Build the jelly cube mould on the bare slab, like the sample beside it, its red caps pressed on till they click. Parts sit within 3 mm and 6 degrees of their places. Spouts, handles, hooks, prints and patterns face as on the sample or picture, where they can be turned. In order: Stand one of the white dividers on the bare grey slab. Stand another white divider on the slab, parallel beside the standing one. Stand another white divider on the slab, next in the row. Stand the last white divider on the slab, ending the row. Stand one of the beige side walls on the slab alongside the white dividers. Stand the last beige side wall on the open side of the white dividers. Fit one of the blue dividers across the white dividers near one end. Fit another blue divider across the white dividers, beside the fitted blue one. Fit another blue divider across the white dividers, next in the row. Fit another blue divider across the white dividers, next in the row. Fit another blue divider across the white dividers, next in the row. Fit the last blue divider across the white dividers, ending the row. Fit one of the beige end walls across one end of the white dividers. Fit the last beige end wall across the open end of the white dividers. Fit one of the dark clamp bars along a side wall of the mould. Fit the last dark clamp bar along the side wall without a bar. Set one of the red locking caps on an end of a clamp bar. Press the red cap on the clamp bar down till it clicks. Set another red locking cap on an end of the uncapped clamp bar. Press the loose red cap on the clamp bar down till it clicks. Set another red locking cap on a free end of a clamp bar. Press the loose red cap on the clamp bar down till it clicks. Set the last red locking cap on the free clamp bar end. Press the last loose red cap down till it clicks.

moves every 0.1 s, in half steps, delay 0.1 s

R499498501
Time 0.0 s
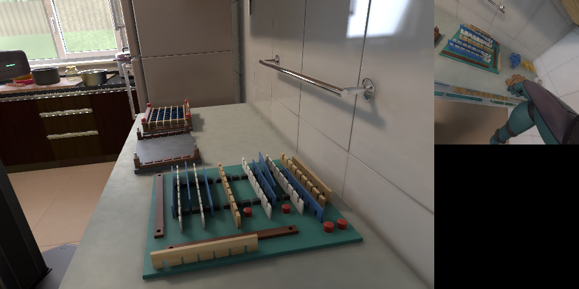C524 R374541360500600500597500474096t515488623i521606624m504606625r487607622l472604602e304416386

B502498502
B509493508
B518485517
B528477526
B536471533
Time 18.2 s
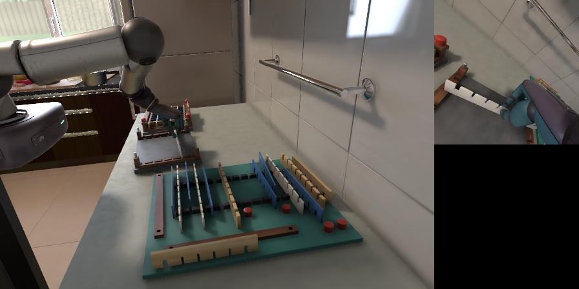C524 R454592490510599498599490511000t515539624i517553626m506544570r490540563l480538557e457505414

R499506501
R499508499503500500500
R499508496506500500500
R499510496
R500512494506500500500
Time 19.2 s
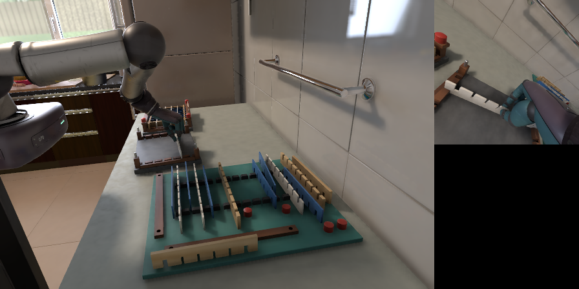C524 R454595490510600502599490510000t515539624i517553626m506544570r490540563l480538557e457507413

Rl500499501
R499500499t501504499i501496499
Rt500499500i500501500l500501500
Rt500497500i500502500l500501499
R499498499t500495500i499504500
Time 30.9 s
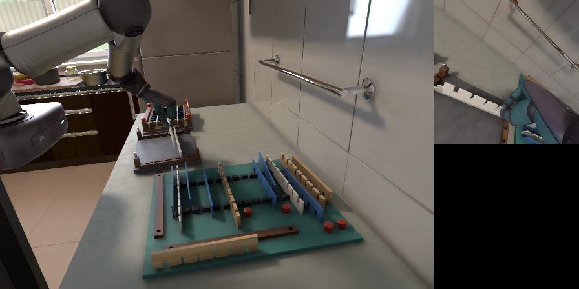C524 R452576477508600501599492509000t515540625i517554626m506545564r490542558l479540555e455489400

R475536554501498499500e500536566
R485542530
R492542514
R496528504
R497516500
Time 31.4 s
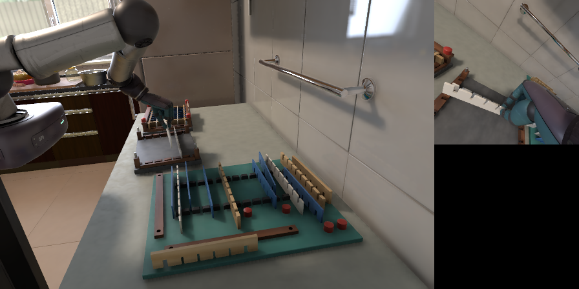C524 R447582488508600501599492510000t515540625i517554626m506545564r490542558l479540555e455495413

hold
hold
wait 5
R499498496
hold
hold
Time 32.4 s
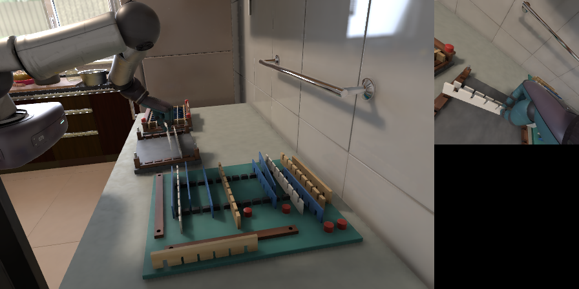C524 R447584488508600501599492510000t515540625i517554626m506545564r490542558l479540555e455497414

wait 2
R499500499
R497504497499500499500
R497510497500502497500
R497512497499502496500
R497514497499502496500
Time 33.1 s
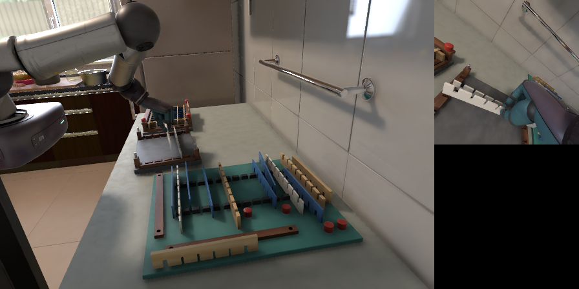C524 R447585488509600501599491510000t515540625i517554626m506545564r490542558l479540555e455497414

R497514497499502496500
R496514499500502494500
R497514497500502494500
R497514497500502494500
R499514499499502496500
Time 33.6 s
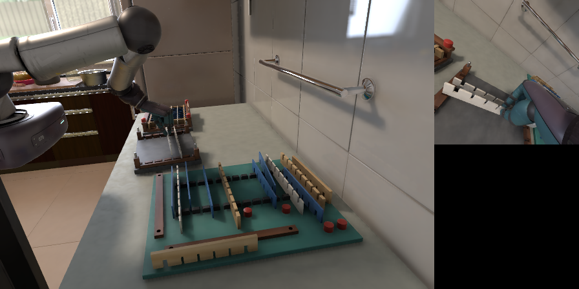C524 R446588488512599500599488508000t515540625i517554626m506545564r490542558l479540555e455499417

R499514499
R499514499
R499514499
R497510500
R497506503
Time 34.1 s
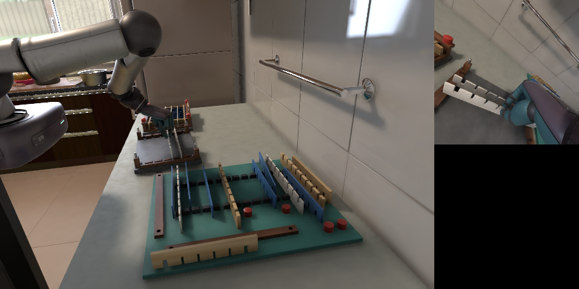C524 R447591488514599499599487508000t515540625i517554626m506545564r490542558l479540555e455501419

R497504503
R497506500501500501500
R497508497504500501500
R499510496506500503500
R500510494507500501500
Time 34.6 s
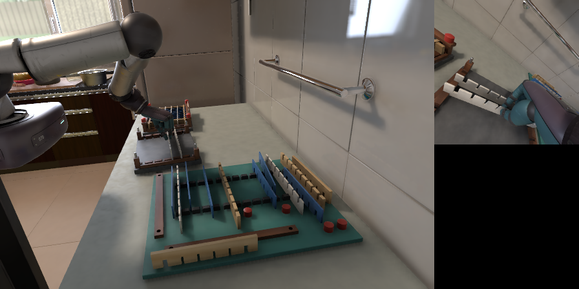C524 R446593489513599500599487508000t515540625i517554626m506545564r490542558l479540555e455502420

R500510494
hold
R499504496
hold
hold
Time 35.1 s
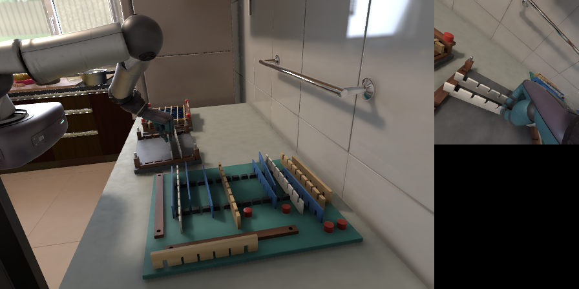C524 R446595488512599503599487507000t515540625i517554626m506545564r490542558l479540555e455503418

hold
R499500499t501506498i501494498e501508499
Rt500501500i500499500l500500501
R499502499t500498500i500501500l500500501
R499498499t500496500i500503500l501500500
R499480499t500493500i499507500m500500501r500500501l501500500
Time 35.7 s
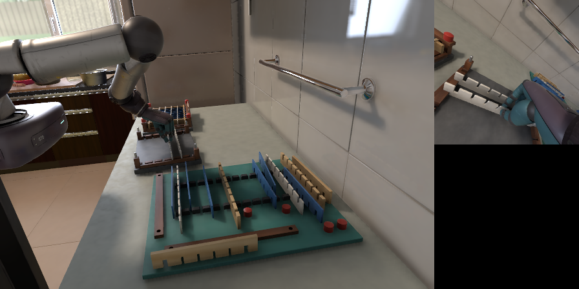C524 R446595488512599503599487507000t515538625i517555626m506545564r490542557l479540556e455504418

R500456497t500490500i498511499m500499505r500499504l500500502
R510422490t500494500i498507499m500500503e498452470
R521402478m500499506e499436446
R552414455t500501500m500500505r500500502l500500501e503436414
R580440432499502501500i500499500m500500505r500500502l500500501e505446388
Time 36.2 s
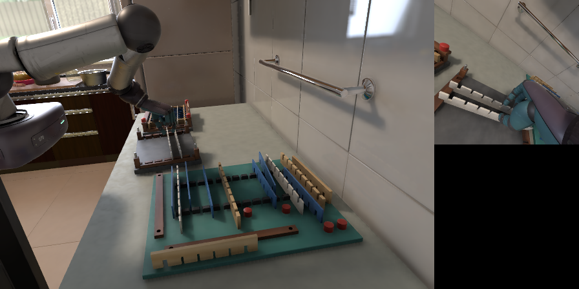C524 R448584487512599503599487507009t515530625i515564625m507543570r490541561l478540558e455498415

R603472413r500500502e504462375
R616488406m500500502r500500502e499472371
R619498403499502501500r500500502l501499501e494478374
R619502403r500500502e488482380
R620502402r500500502e483486386
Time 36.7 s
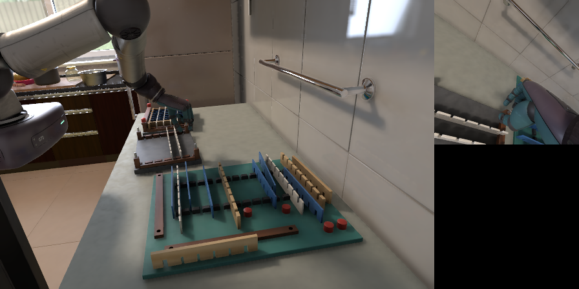C524 R468579471511599502599489506008t515531625i515563625m507544574r490541564l478539559e456490392

R620504402501502501500e479486396
R619502400501502501500e476488404
R620502402e476494413
R619502400499502501500e478502423
R620502402
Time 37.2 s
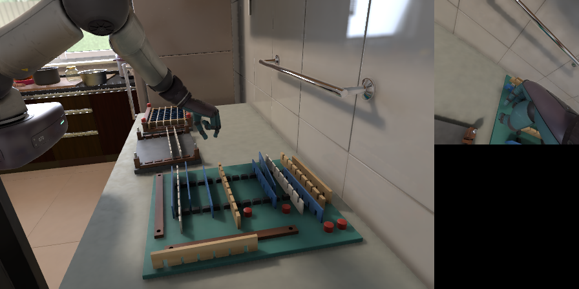C524 R491580453510599502599490505008t515531625i515563625m507543574r490541566l479539560e452487373

R620502402499502501500
R620502402
R619502403500502500500e485510458
R617502405500502500500e490516465
R612504408e495522473
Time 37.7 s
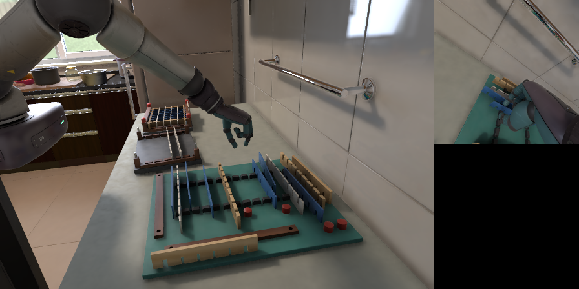C524 R514581435509600501600491504008t515531625i515563625m507544574r490541566l479539560e448488362

R606506413500502500500e500526480
R594512424500502500500
R581518434
R566528447500502500500
R550534457
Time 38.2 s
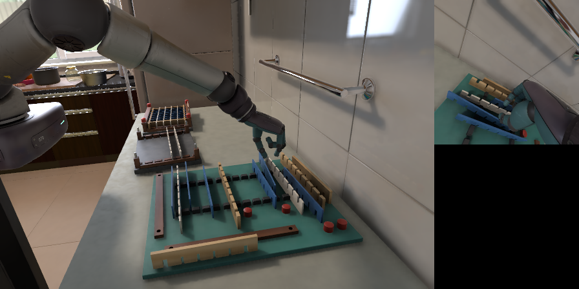C524 R533583419508600501600492503008t515531625i515563625m507544574r490541566l479539560e448492358

R532538473
R518536484
R507526493
hold
hold
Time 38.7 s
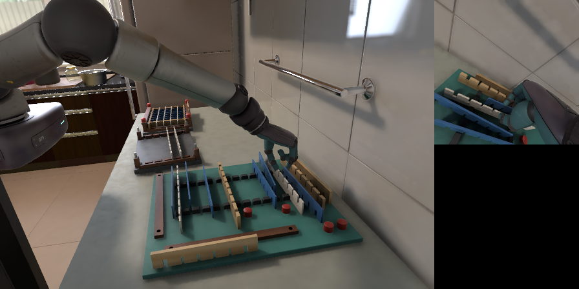C524 R539590415508600501600492503008t515531625i515563625m507544574r490541566l479539560e449498358

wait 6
R499498501
hold
hold
R497506500t500503499i500498499
R497512500t501508498i501494498m500500498r500500498l500500498
Rt500502500i500499500m499500500r500499500l501500500
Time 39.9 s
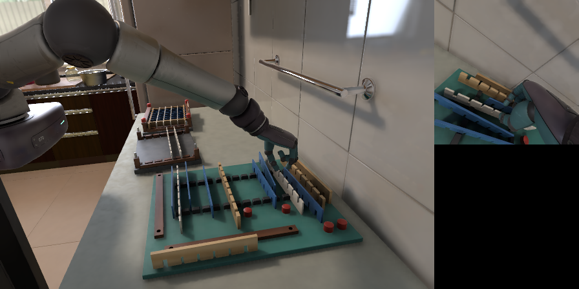C524 R539591415508600501600492503006t515532624i515562625m507544574r490541566l479539560e450498358

Rt500504499i500497500m500500499r500500499l500500499
Rt500504499i500496499m500500497r500500497l500500497
Rt500500501i500498501m500500501r500500501l500500501
Rt500500501i500501500r500500501l500500501
Rt500498501i500501501r500500503l500500502
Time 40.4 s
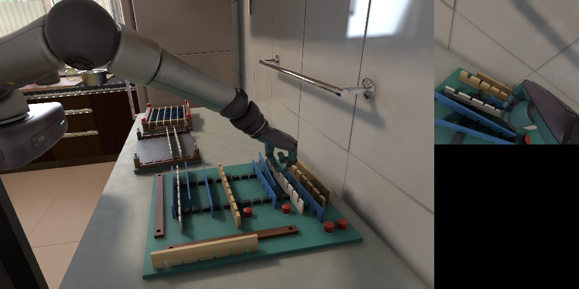C524 R539592415508600501600492503000t515537624i516558625m506543572r490540564l479539558e450499359

Rt500499500r500500501
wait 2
R499500499
R497502497499500501500
R497504497
R497508497
R497512497
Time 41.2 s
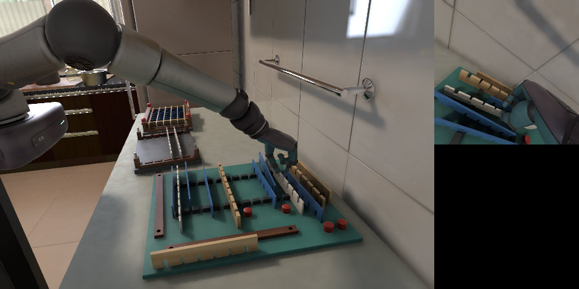C524 R539593415507600501600493503001t515535624i516558625m506543574r490540566l478539559e450499359

R499514499
R497516500
R497516500e501516499
R497514500e503516500
R497510500e501514499
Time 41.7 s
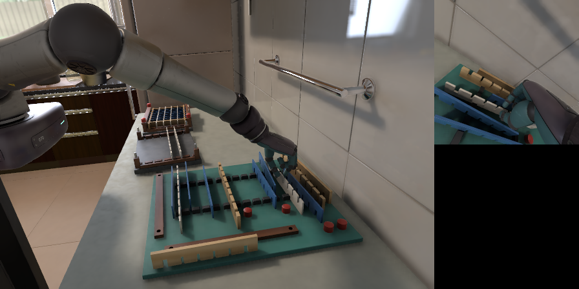C524 R539596415507600500600493503001t515535624i516558625m506543574r490540566l478539559e450501359

hold
hold
hold
Rt500503500i500497500
Rt500505500i500496500
Ri500495500
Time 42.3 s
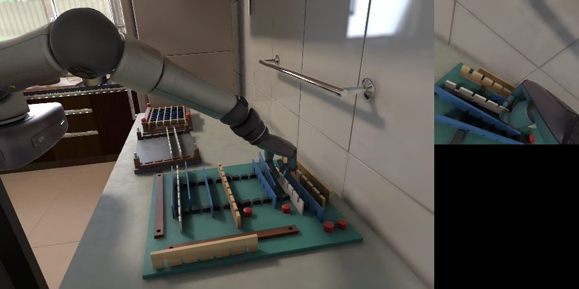C524 R538597414507600500600493503000t515536624i516558625m506543574r490540566l478539559e451503359

Rt500504500i501495500
Rt500502499i500498499
Rt501506497i501494497m500500498r500500498l501500499
Rt501508497i501493497m500500497r500500497l501500497
Rm500500497r500500497
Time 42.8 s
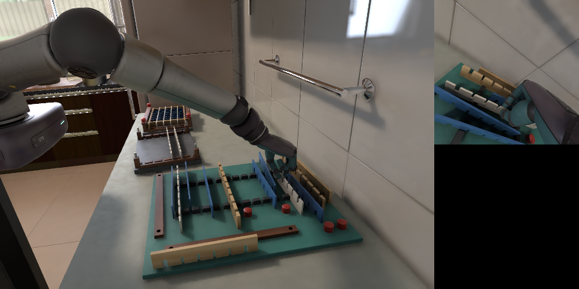C524 R538597414507600500600493503000t515539624i516554625m506543574r490540566l479539559e451503359

Rm500500497r500500497l501500497
Rm500500497r500500497
Ri501493497m500500497r500500497l500501498
Rm500500497r500500497l500500498
hold
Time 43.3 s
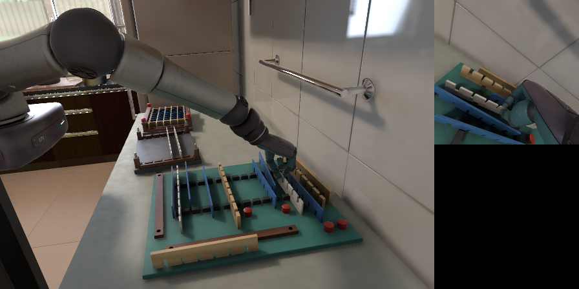C524 R538597415507600500600493503000t515540624i516554625m506544568r490540560l479540555e451503359

Ri501493498m500500497r500501498l500501498
hold
Rm500500498l501500502
Rl501500501
Rl501500502
hold
hold
Rl501500501
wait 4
R499478499
R499454499
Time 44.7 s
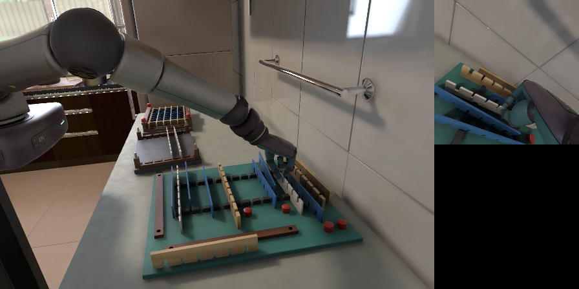C524 R538597415507600500600493503000t515540624i516554625m506544565r490541558l479540555e451503359

R496418501
R487394507e480432492
R461392526e476428490
R431408548500498500500
R404440568
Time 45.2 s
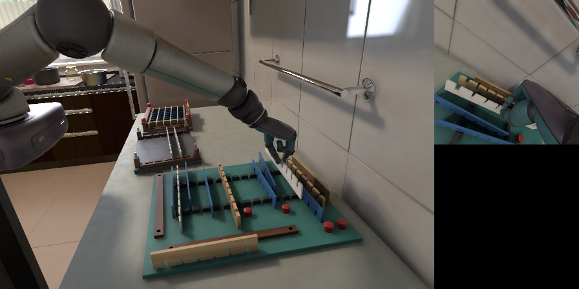C524 R537583415507600500600492502000t515540624i516554625m506544565r490541558l479540555e448493357

R387466580
R380486584500498500500e495466517
R376494588e500476520
R374498587500496500500e506484528
R373500588e510486535
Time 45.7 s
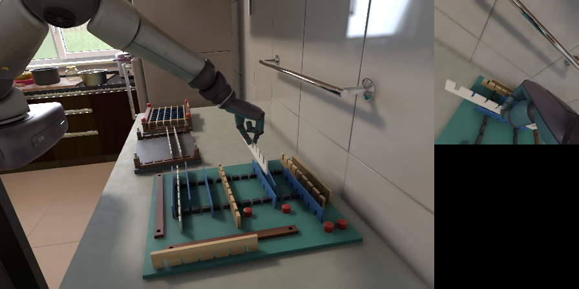C524 R517576430508600501600492504000t515540624i516554625m506544565r490541558l479540555e445484359

R374498587500496500500e513488544
R374500587e516490549
R374498587e519496558
R374498590500496500500e522500566
R374498590e524502576
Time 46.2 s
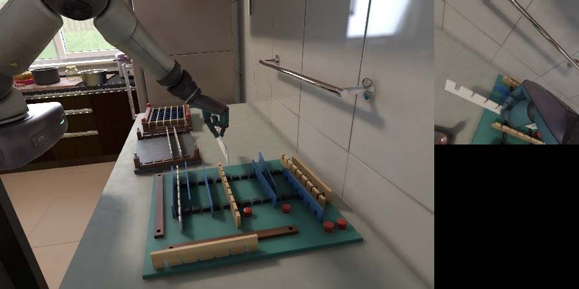C524 R494576447508600501600492506000t515540624i516554625m506544565r490541558l479540555e448481367

R374500587e524506584
R374500587501498501500e523508594
R374500587e521512601
R374498587500496500500e517514609
R377498584
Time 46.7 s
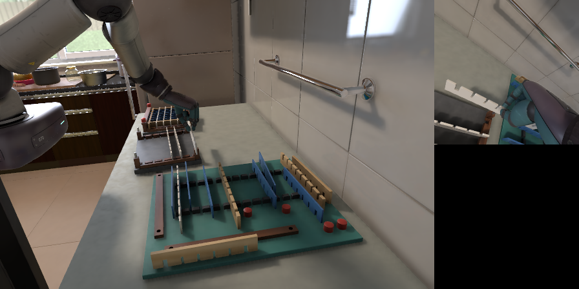C524 R470576464508600501599492507000t515540624i516554625m506544565r490541558l479540555e452482383

R383498581
R391498575500498500500
R402504567
R415510557501498501500e494528595
R433524544
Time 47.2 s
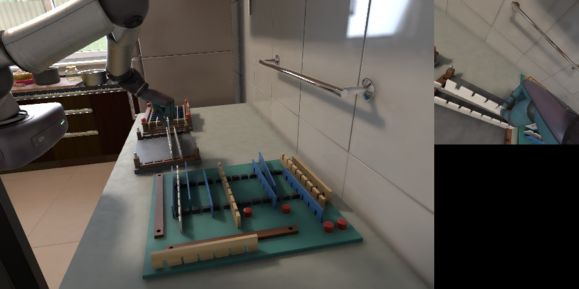C524 R449576480508600501599492509000t515540624i516554625m506544565r490541558l479540555e453485405

R451536530
R471542516500498500500
R485540507
R493528502
R497516500
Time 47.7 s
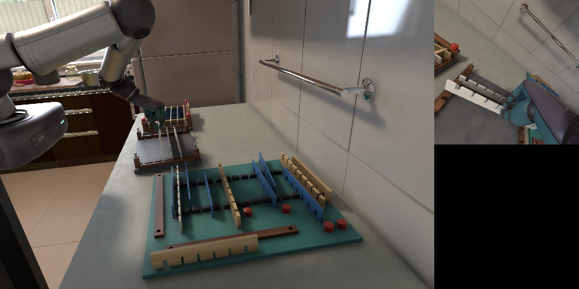C524 R439582486508600501599492510000t515540624i516554625m506544565r490541558l479540555e453491417

hold
hold
hold
hold
hold
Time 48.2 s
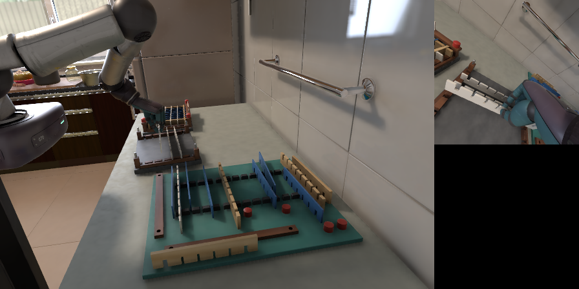C524 R439584487508600501599492510000t515540624i516554625m506544565r490541558l479540555e453492418

hold
hold
hold
R499498496
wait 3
R499498499
hold
hold
R499502499
R499508499499500499500
R499512499
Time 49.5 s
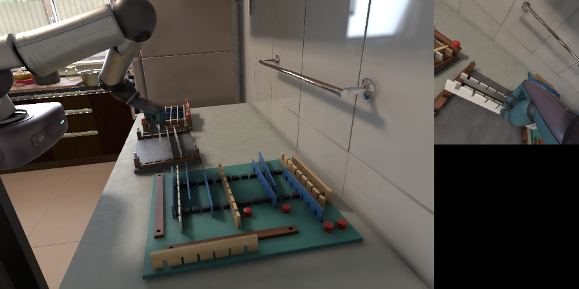C524 R439584486508600501599492510000t515540624i516554625m506544565r490541558l479540555e453492418

R497514497496498499500
R497514497
R497514497496498499500
R497514500
R497514500497498497500
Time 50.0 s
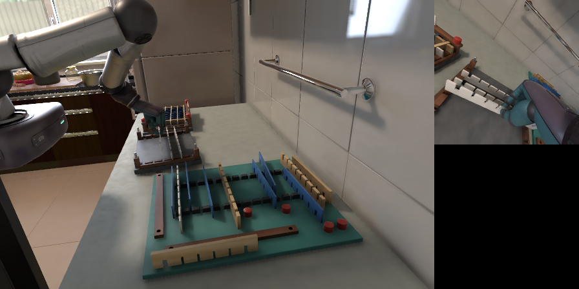C524 R439587486508600499599492511000t515540624i516554625m506544565r490541558l479540555e453494420

R499514499
R497514497499500499500e502516507
R499514499
R499514499
R499512501
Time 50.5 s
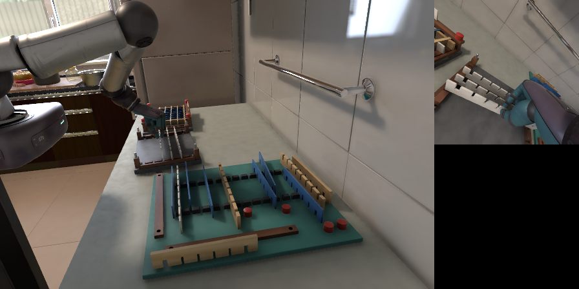C524 R439590486509600498599491512000t515540624i516554625m506544565r490541558l479540555e453496421

hold
R496506501
R497506500
R499506499503500500500
R499508496504500501500
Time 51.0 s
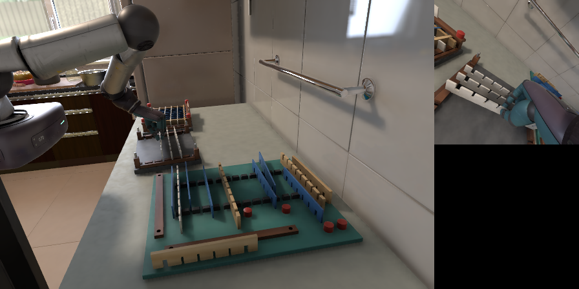C524 R439592487509600498599491512000t515540624i516554625m506544565r490541558l479540555e453497422

R499510496507500501500
R499512496
R499510496
hold
hold
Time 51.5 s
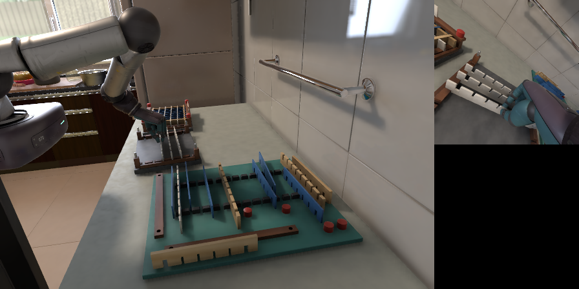C524 R439594487509600501599491511000t515540624i516554625m506544565r490541558l479540555e454499422

hold
R500500497t501506498i501494498l500499501
R500502497t500503499i500497499l500500501
Rt500499500i500501500l500501500
R499498499t500497500i500503500l500501500
R499482499t500495500i499505500
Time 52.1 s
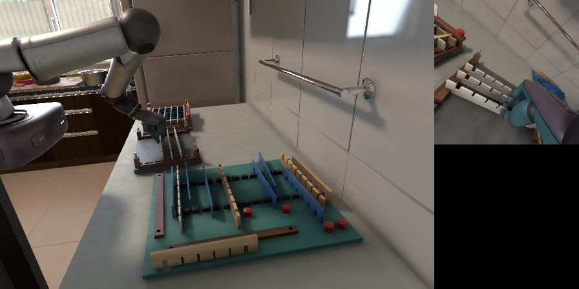C524 R439595486509600501599491511000t515539624i516555626m506544565r490541558l479540555e454499422

R500458497t500492500i499508500m500500502r500500502l500499501
R503424489t500494500m500498504r500499504l500499503e499452466
R505404474m500500507l501499503e499436446
R517414442500502500500m500500505r500498503e503436417
R531440408m500501504r500500502l500500502e504442392
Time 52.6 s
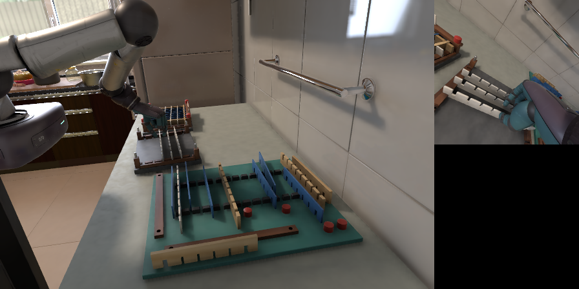C524 R439586486509600501599491511007t515531624i515563625m506543569r491540562l479539558e453493418

R541470381500504500500r500500502e505452371
R544488365m500500502l500500501e498460361
R546500361500504500500m500500502r500500502e491466357
R546504358500504500500e481466353
R546506358499504501500e469466351
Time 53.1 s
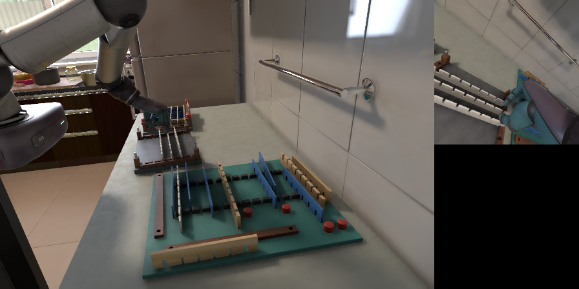C524 R447579465509600501599491509008t515531624i515563625m507543573r491539564l479539560e454484395

R546504358499504501500r499501501e458466351
R546506358500506500500e447466354
R546504358e433464357
R547506359500506500500e423464364
R544506362e414466373
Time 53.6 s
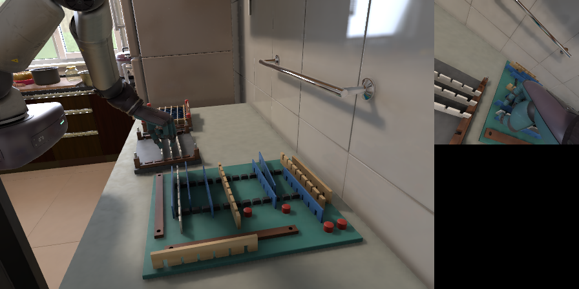C524 R456580438508600501599492506008t515531624i515563625m507543574r490540566l479539560e446478367

R543508369500504500500e413470388
R539510379500504500500e418478404
R535516392e429488421
R530522406e444500434
R524530423500502500500e462514447
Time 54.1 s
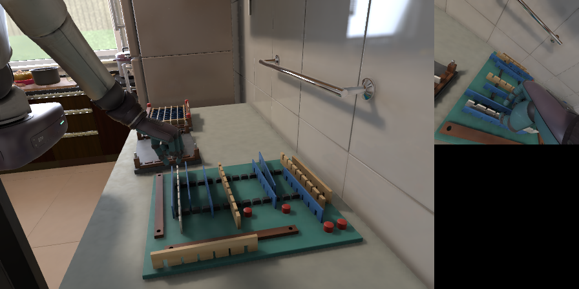C524 R464582414508600501600492504008t515531624i515563625m507543574r490540566l479539560e430472346

R517536442e480528458
R512538462500502500500e495536470
R505536480e507538479
R501526490
hold
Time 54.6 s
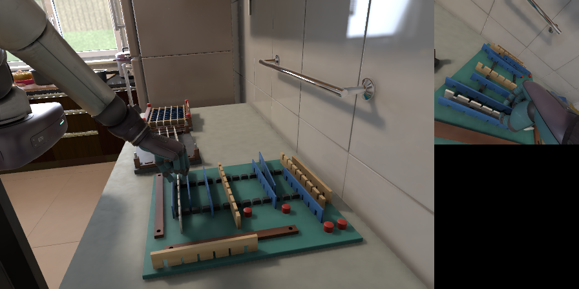C524 R468589403508600501600492503008t515531624i515563625m507543574r490540566l479539560e426477338

hold
hold
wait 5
R497498503
hold
hold
